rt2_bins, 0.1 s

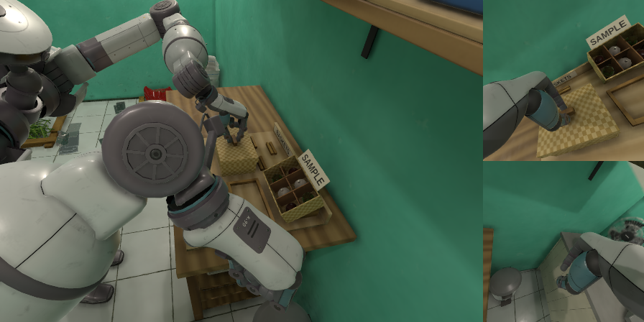R 755 -526 274, 0 0 -100, 86 -50 0, 4, tips 21 40 153, 24 76 154, 9 54 93. L 745 44 107, 6 0 -100, -96 -29 -6, 1, tips 21 -43 153, 24 -72 155, 9 -56 79. Base. Camera 707 -678 649, 7 74 -67, 100 -5 6

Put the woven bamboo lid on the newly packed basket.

0 128 128 128 128 128 128 246 128 128 128 128 128 128 128 128 128 128 128 128 128 128 128 254 128 128 128 128 128 128 128 128 128 128 128 128
